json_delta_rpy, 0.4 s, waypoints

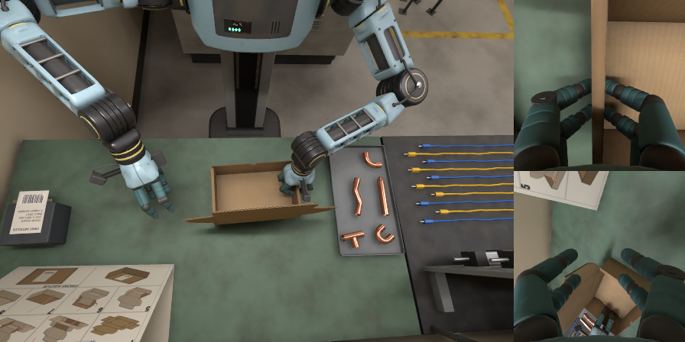R 539 -230 196, 50 21 -84, -78 -32 -55, 50, tips 19 -33 131, 19 33 131, -19 33 131, -19 -33 131. L 472 123 29, 16 1 -99, 6 -100 0, 2, tips 19 8 126, 19 -10 127, -19 -11 128, -19 8 126. Base. Camera 667 -48 795, -31 7 -95, 4 100 6

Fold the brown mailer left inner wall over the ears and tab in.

{"right": {"position": {"x": 0.3, "y": 0.7, "z": 0.0}, "rotation": {"roll": 0.1, "pitch": 0.0, "yaw": 0.1}, "grip": 0.46, "thumb": {"thumb_x": 0.0, "thumb_y": -0.7, "thumb_z": -0.3}, "index": {"index_x": 0.0, "index_y": -0.4, "index_z": -0.1}, "middle": {"middle_x": 0.0, "middle_y": 0.0, "middle_z": -0.1}, "ring": {"ring_x": 0.0, "ring_y": -0.1, "ring_z": -0.1}}, "left": {"position": {"x": 0.6, "y": 0.2, "z": 0.0}, "rotation": {"roll": -0.5, "pitch": 0.0, "yaw": -0.1}, "grip": 0.09, "thumb": {"thumb_x": 0.0, "thumb_y": 4.7, "thumb_z": 0.4}, "index": {"index_x": 0.0, "index_y": -4.9, "index_z": 0.7}, "middle": {"middle_x": 0.0, "middle_y": -4.9, "middle_z": 0.6}, "ring": {"ring_x": 0.0, "ring_y": 4.7, "ring_z": 0.3}}, "base": {"forward": 0.8, "left": 0.3, "turn_left": 0.0}}
